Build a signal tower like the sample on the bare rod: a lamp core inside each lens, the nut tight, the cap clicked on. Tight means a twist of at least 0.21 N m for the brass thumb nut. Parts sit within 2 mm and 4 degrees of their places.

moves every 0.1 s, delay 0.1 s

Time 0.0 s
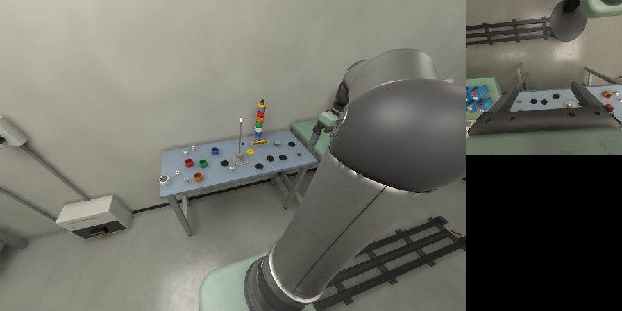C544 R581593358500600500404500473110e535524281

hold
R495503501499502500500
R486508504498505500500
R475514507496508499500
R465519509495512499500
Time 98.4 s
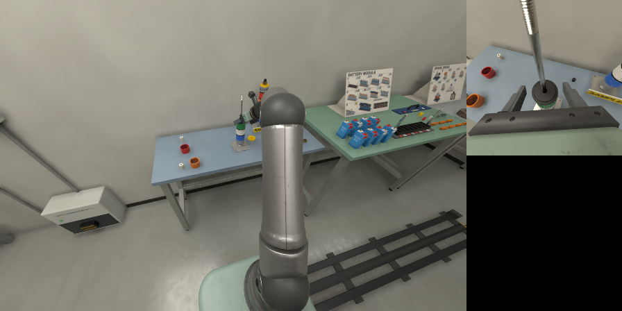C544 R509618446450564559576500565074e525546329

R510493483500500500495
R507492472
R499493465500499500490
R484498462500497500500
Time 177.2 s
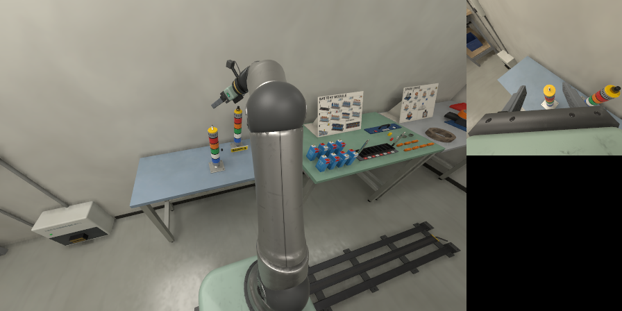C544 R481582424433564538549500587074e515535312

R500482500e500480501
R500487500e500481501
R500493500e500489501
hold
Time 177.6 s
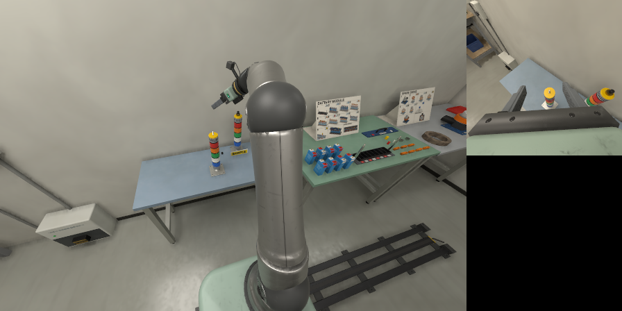C544 R481584424433564538549500587074e515535312

hold
hold
hold
R507508501500501500500
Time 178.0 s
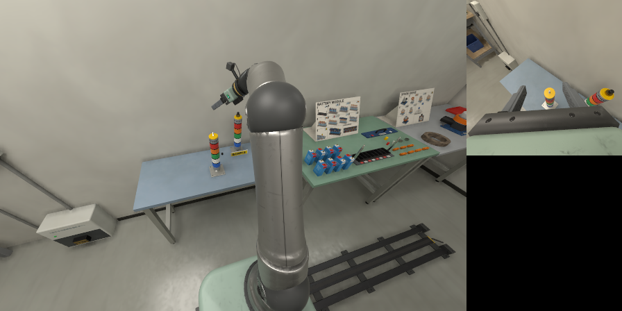C544 R481584424433564538549500587074e515535312

R515518503500502500500
R524528505500503500500
R530535506500503500500
R534539506500503500500
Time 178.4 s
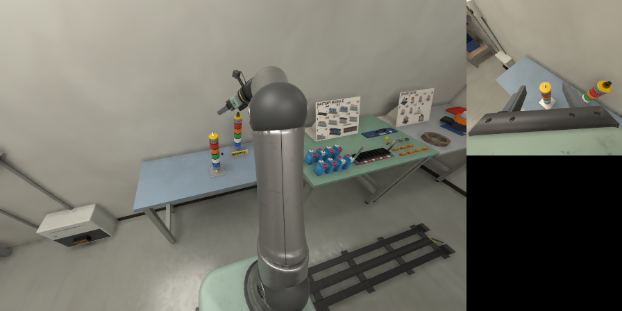C544 R489593425435564540552500585074e517536313

R535540507500503500497
R535541507500503500500
R535541507500504500497
R535541506500504500500
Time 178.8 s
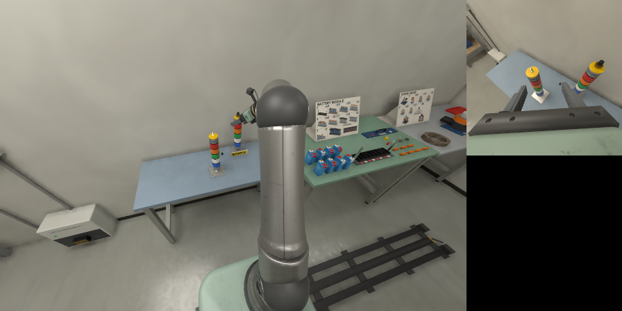C544 R504611428436564543556500583068e521539320

R536541506500504500497
R536541507500504500500
R536541506500504500496
R535541506500504500500
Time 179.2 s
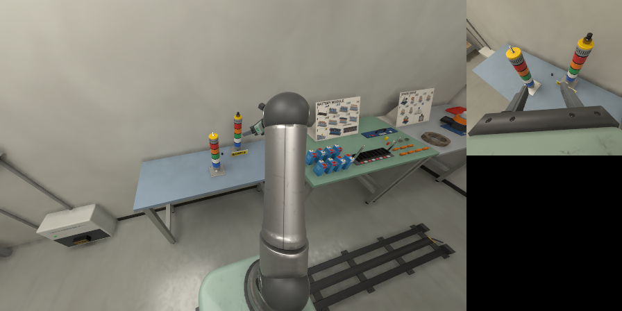C544 R520629431439564547561500579061e527546329

R535541507500503500497
R535541507500503500500e514525522
R536541506500504499497
R535541506500504499500
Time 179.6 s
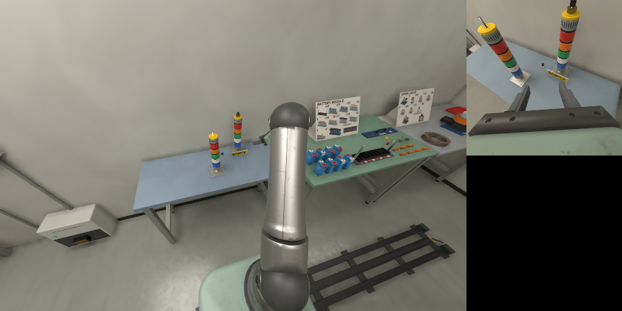C544 R535648434441564550565500576055e534556339

R535540507500504500497
R535541507500504500500
R535541506500504500500
R536541506500504500500
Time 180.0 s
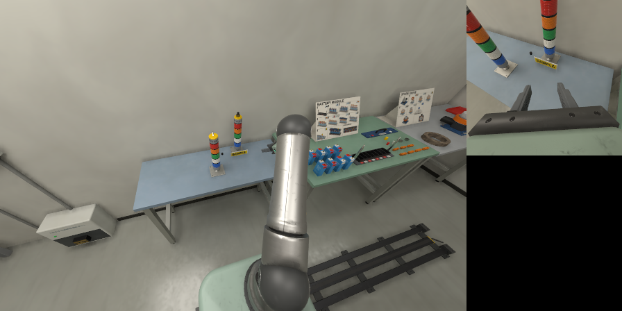C544 R551666436445564553569500572052e543569347

R536541507500504500500
R535541507501504500500
R535541506501504500497e521541509
R534539506500504500500
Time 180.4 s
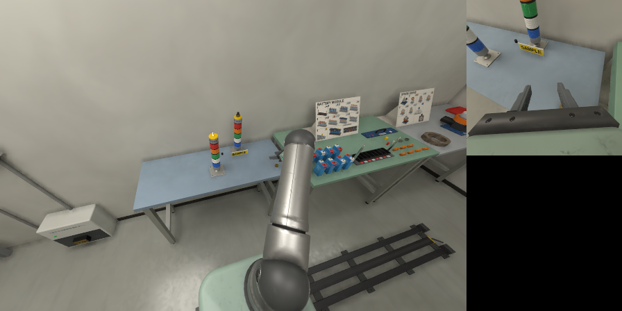C544 R566684439447564556573500568052e554585352

R532537506500503500500
R526529504500503500500
R518520503
R508509502
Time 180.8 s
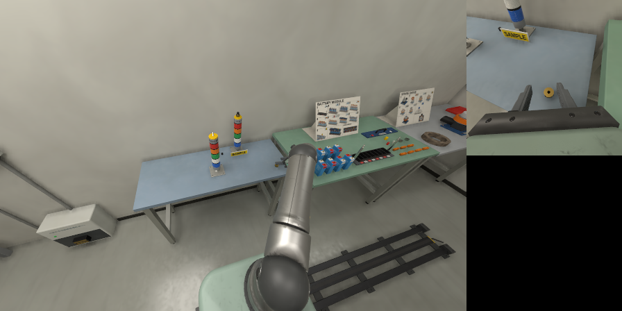C544 R579698441449564558576501565049e562603354

R503503500
hold
hold
R498506503
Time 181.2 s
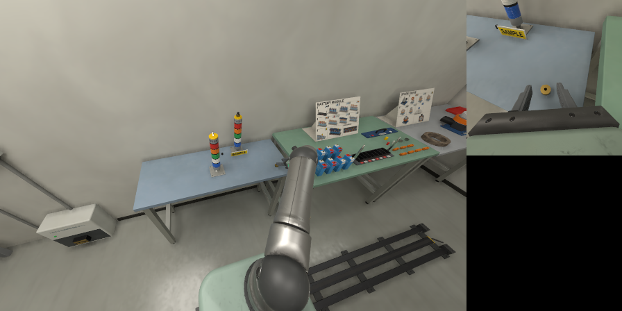C544 R580700442450564558576501565049e564606354

R496513505
R494520507
R493522508
R494519507
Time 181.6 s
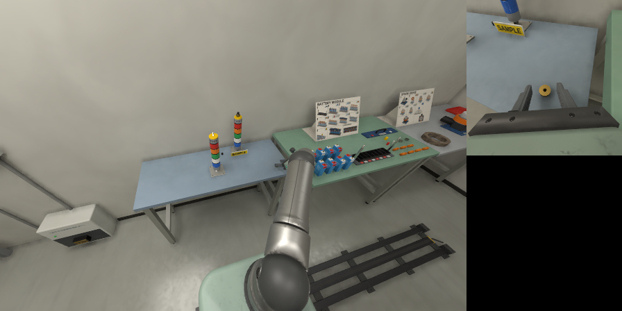C544 R578706444450564558576500565049e564611354

R495514505
R498507503
R499503501
hold
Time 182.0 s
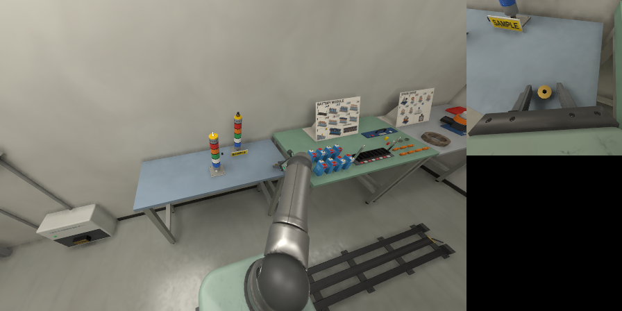C544 R577711446450564558576501565049e564618355

hold
R500499500500501500470
hold
R500500500
hold
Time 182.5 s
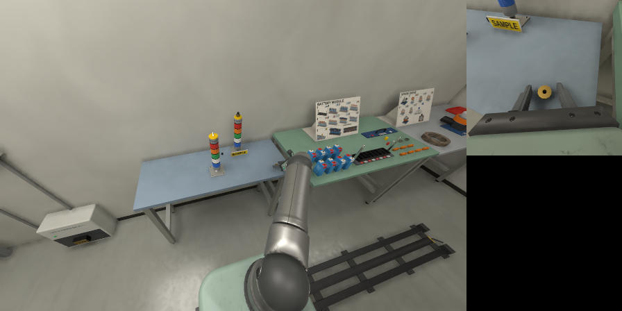C544 R577711446450564559577500564049e564617355

hold
hold
R500498500500499500490
R497490499500499500490
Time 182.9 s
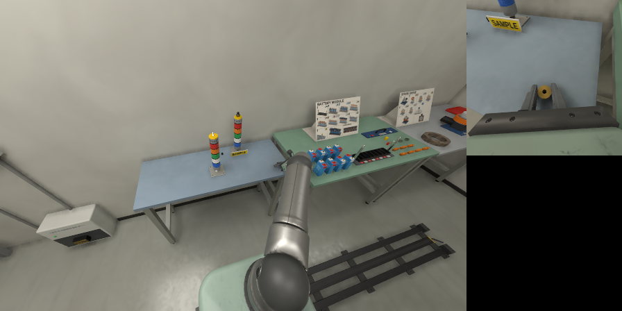C544 R577711446450564558576501565027e564618355

R493481499
R486473498e485468503
R480470496
R477469496
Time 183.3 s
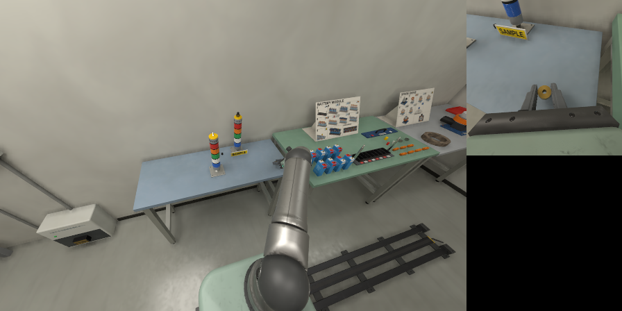C544 R572702445450564558576500565027e561609355

R476470495500499500500
R473470495
R472470495500499500500
R472471495
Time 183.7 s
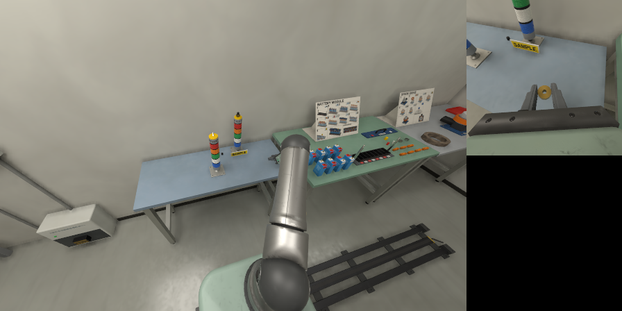C544 R561689443450564558576500565027e553593355

R472471494500499501500
R471471494
R471471495500499500500
R469471495e479473490
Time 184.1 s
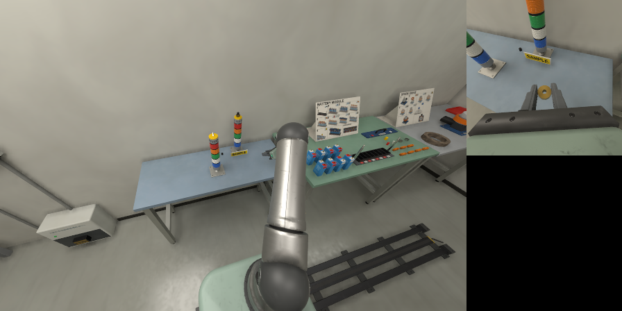C544 R549676440449563558575500566027e546578351

R469471494500499500500e479474489
R469471494e481474487
R469471494500499500500e482475486
R468471494
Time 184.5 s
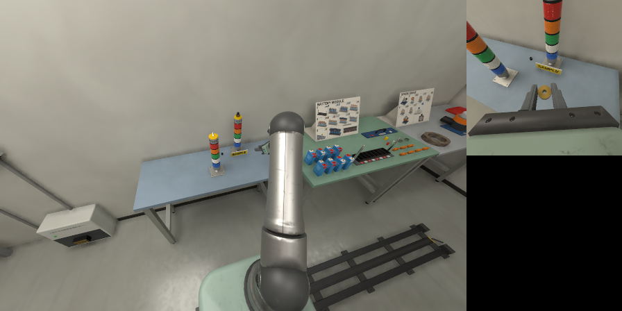C544 R535663438448563558574500567027e537566346

R467471495500499500500
R467471495
R466471494500498501500
R465471495
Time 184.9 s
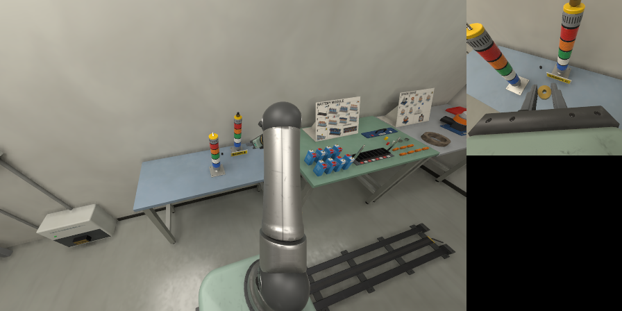C544 R521651436448563557573500568027e529556339

R465471495
R464471495500499500500
R463471495
R462472497500499500500
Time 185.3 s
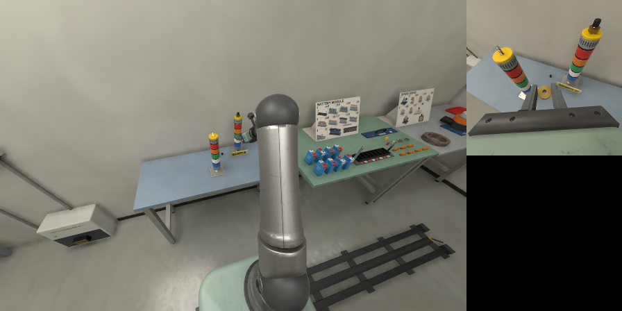C544 R505638433446563556572500569027e523548331

R460472497
R458474498500499500500
R456477500500499499500
R455483503500499499500
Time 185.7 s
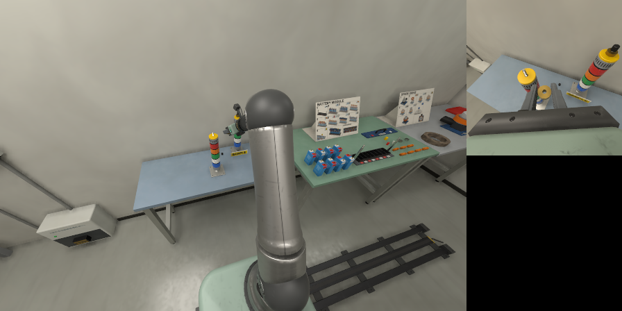C544 R487626432445563555571500570027e516542324

R457489506
R465495507500499500500
R476499506e485507504
R488500503e490504502
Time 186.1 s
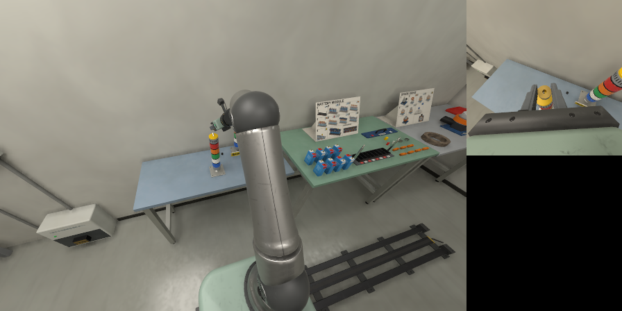C544 R470622435445564554570500571027e509543323

R496500501500500500500e497501501
Re500500501
hold
R500502500
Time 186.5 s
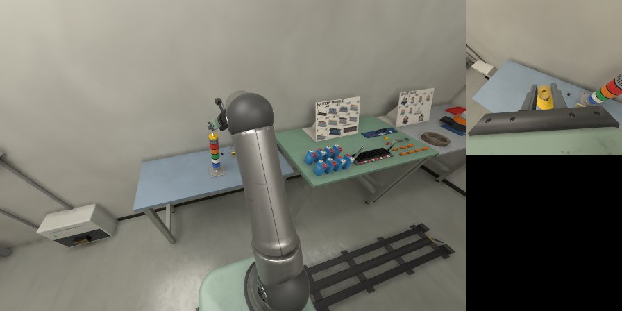C544 R468622435445564554570500571027e506544323

R500507500
R500512500
R500513500
R500511500
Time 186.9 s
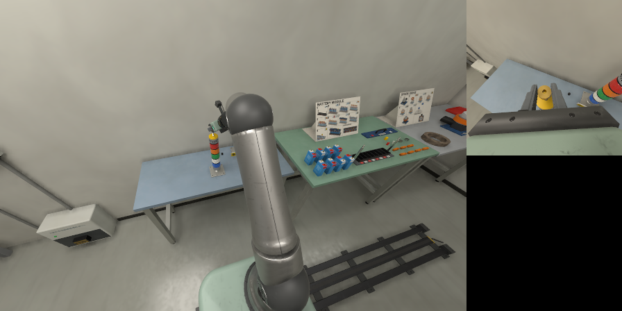C544 R468626435445564554570500571027e506545324

R501512500
R500515500
R500512500
R500508500
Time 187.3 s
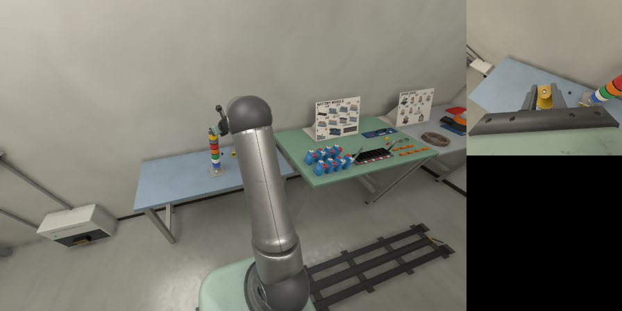C544 R468632436445564554570500571027e507547327

R500504500
hold
R499501500499500500500
hold
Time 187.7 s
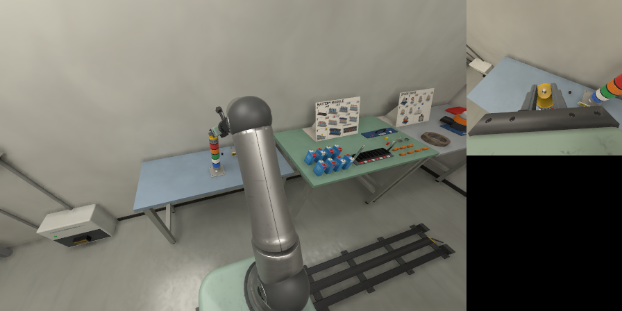C544 R468633436445564554570500571027e507547327

hold
R499501500499500500517
hold
hold
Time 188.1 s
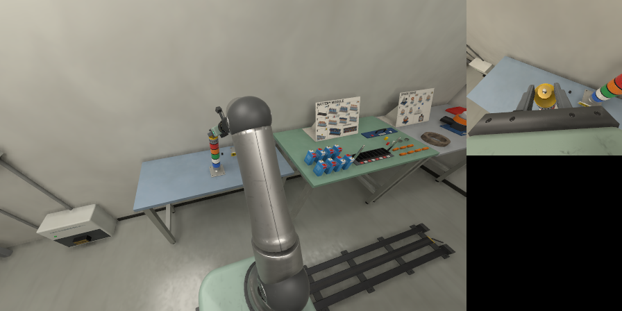C544 R468633435446564554570500571044e507547327

R501500500
hold
R500500500498498498500
R500499499496496495500
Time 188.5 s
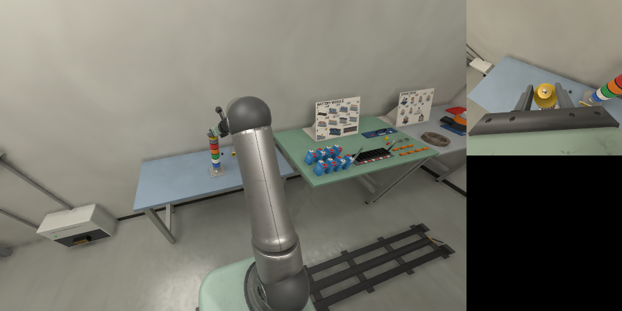C544 R468633435446565553570500571044e507548328

R500500499494494493500
R501501499492492490500
R501501499491491489500
R500501499491492488500
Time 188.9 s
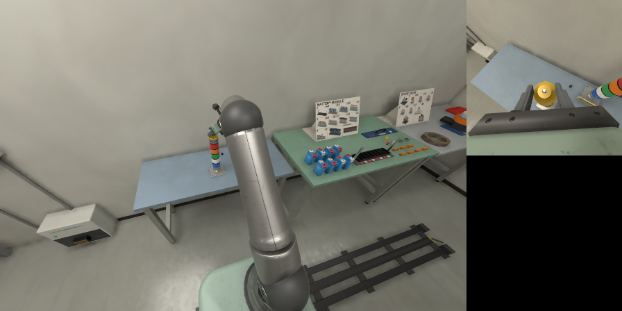C544 R468633435449576541562500578044e503550329

R501501499491492488500
R501502499492492488500
R501502499493492488500
R501501499493491487500
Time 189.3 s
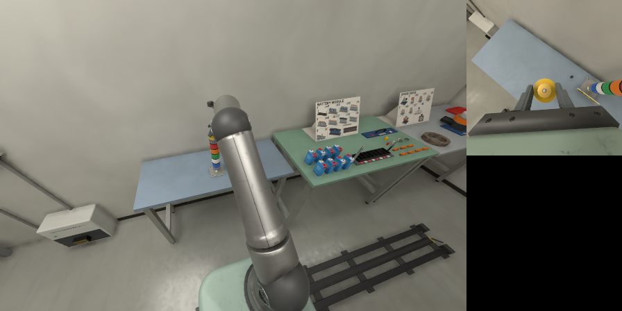C544 R469634435460588525552500585044e497556333

R501501499493491487500
R501501500494492487500
R501501499494492487500
R501502499494492487500
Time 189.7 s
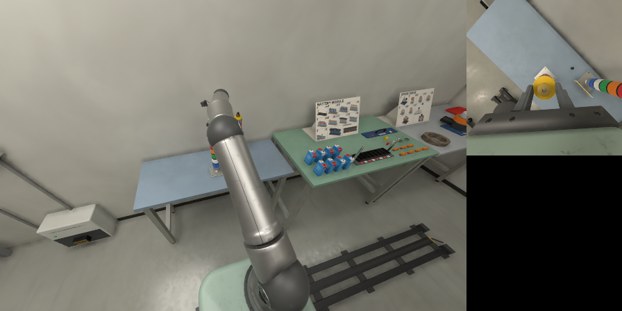C544 R469634434476597511540499591044e493565338

R501502500495491487500
R501501500496492487500
R501501499497493489500
R501501499498491493500
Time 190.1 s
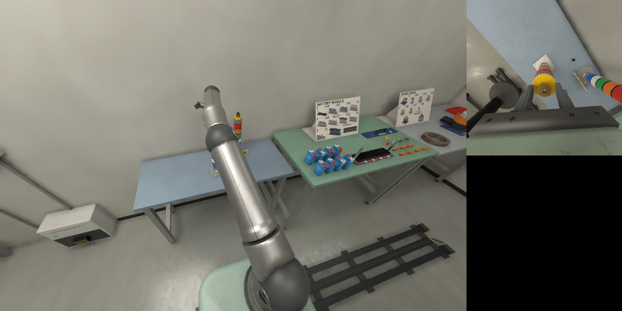C544 R470634434495600502529499596044e490575343

R501501500499475496500
R501501501500456499500
R500501500500448500500
R500499500500446500500
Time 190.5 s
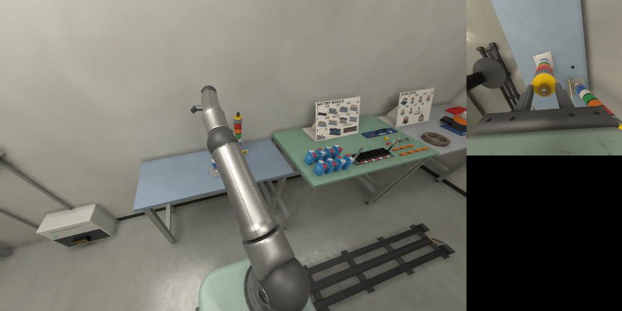C544 R470635434500600501481499598044e490579345

R499500500500446500500
R500500500500446500500
R500499500500446500500
R500499500500446500500
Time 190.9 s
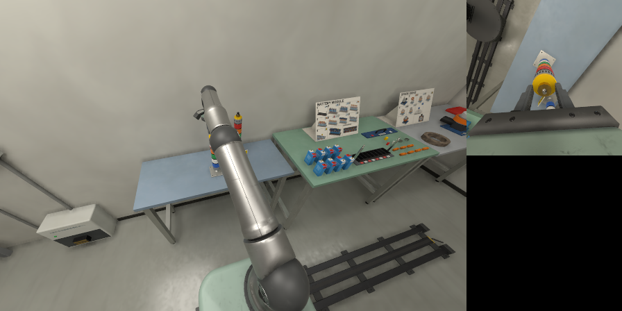C544 R470635434500600500415500553044e492578346

R500500500500445500500
R500500500500446500500
R500500500500446500500
R500500500500446500500
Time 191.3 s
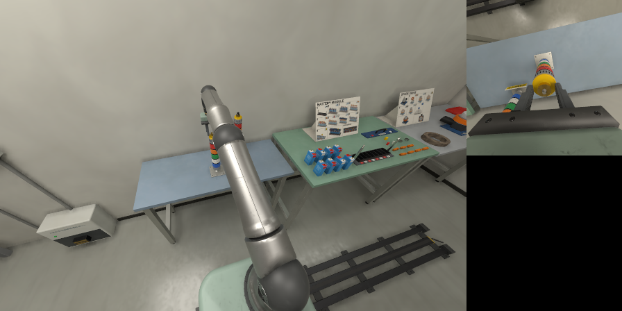C544 R470635434500600500403500474044e495577347

R500500500500446500500
R500500500500446500500
R500501500500446500500
R500500500500446500500
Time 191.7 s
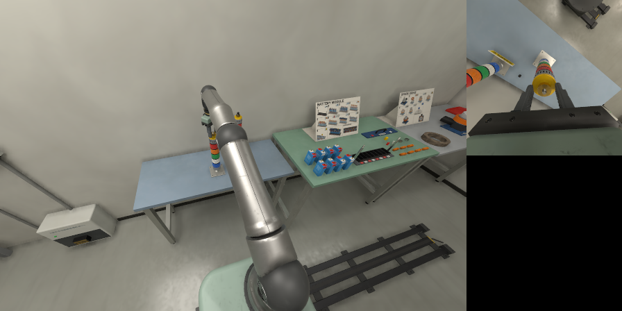C544 R470635434500600500454500411044e497577348

R500500500500446500500e501500500
R500500500500446500500
R500500500500445500500
R501500500501446500500
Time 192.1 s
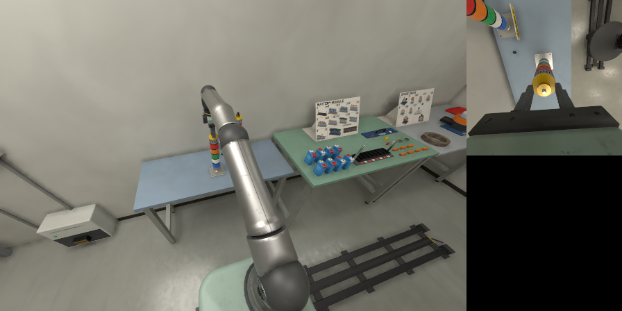C544 R470635434500600500534500406044e498577348

R500500500501446500500
R499500500500446500500
R500501501500446500500
R500500500500450500500
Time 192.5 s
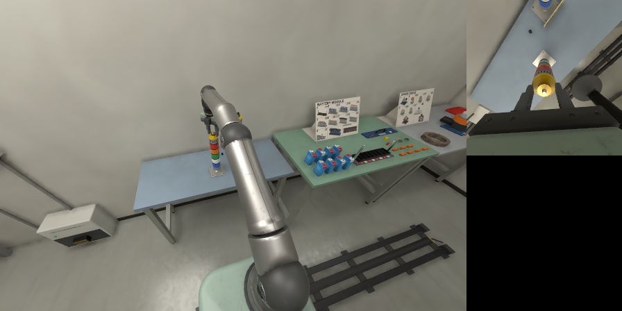C544 R470635434500600500592500461044e500577349

R500499499500469500500
R500500500500489500500
hold
hold
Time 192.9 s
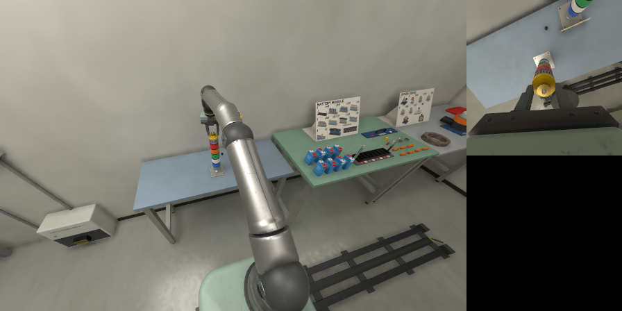C544 R470635434500600500600500499044e502577349

R500500500500500500472
hold
hold
hold
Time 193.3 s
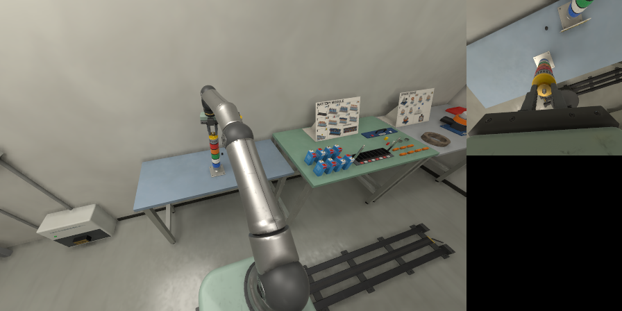C544 R470635434500600500600500499027e502577349

R500500500500504500500
R500500500500522500500
R501501500500541500500
R501501500500550500500
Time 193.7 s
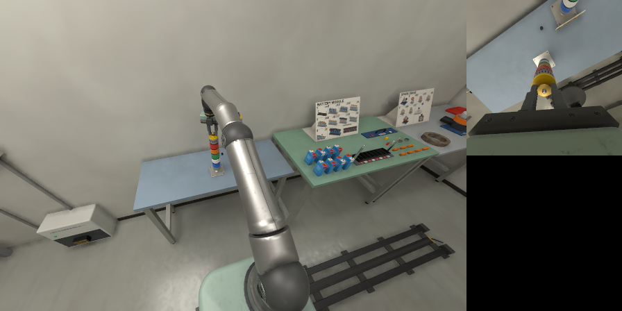C544 R470635434500600500597500476027e501577349

R500501500500551500500
R500501500500551500500
R500501500500552500500
R501501500500552500500
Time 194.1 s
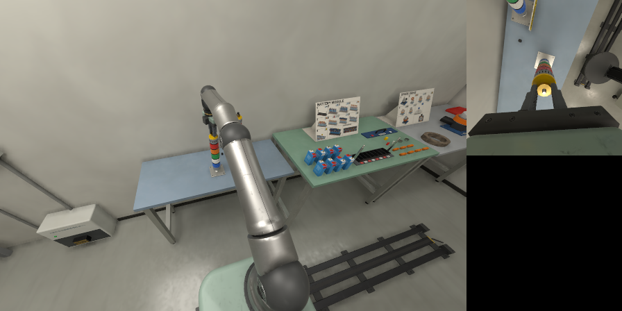C544 R470635434500600500552500415027e499577348

R501501500500551500500
R501501500500551500500
R500501500500552500500
R500501500500552500500
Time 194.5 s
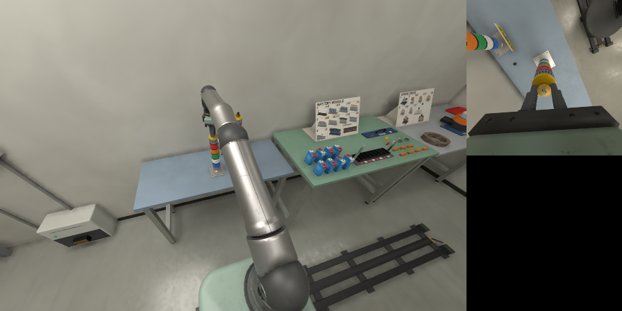C544 R470635434500600500477500403027e498577348

R500501500500551500500
R501501500500551500500
R501501500500551500500
R500501500500551500500
